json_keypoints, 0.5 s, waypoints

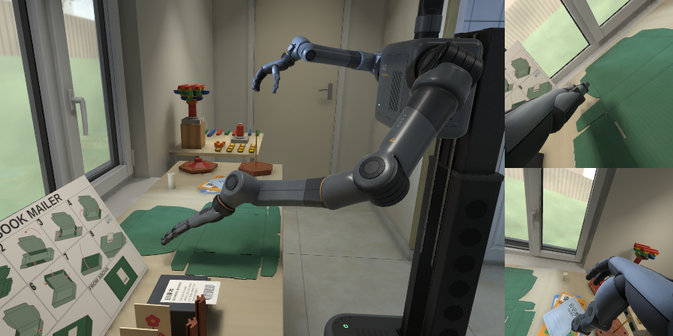R 494 -436 1147, 22 28 -93, 90 -42 9, 72, tips 17 3 124, 28 91 125, 6 92 125, -17 92 121. L 650 166 748, 4 0 -100, -100 3 -4, 28, tips 58 -103 74, 33 -143 97, 6 -153 102, -22 -144 97. Base. Camera 467 1025 1242, 5 -96 -29, -100 -6 1
{"right": {"points": [467.6, -470.1, 1259.2, 453.0, -417.1, 1143.1, 535.8, -455.7, 1151.3], "thumb": [17.0, 3.5, 124.1], "index": [27.6, 91.2, 125.0], "middle": [5.6, 92.2, 124.6], "ring": [-16.7, 92.5, 121.1]}, "left": {"points": [645.7, 166.2, 868.3, 626.1, 166.8, 747.5, 674.2, 165.2, 749.3], "thumb": [58.2, -103.0, 73.8], "index": [33.3, -142.6, 96.8], "middle": [5.6, -152.6, 101.7], "ring": [-21.9, -144.2, 97.3]}, "base": [0.0, 0.0, 0.000]}

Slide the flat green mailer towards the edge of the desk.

{"right": {"points": [452.9, -565.8, 1208.8, 461.9, -482.9, 1110.4, 535.1, -542.8, 1112.1], "thumb": [17.1, 1.1, 124.0], "index": [27.7, 91.7, 124.9], "middle": [5.6, 92.7, 124.6], "ring": [-17.0, 92.2, 121.1]}, "left": {"points": [646.5, 166.1, 864.5, 626.8, 166.8, 743.7, 674.9, 165.2, 745.4], "thumb": [57.9, -103.1, 73.7], "index": [33.7, -142.7, 96.6], "middle": [5.6, -152.1, 102.2], "ring": [-21.9, -143.5, 97.8]}}
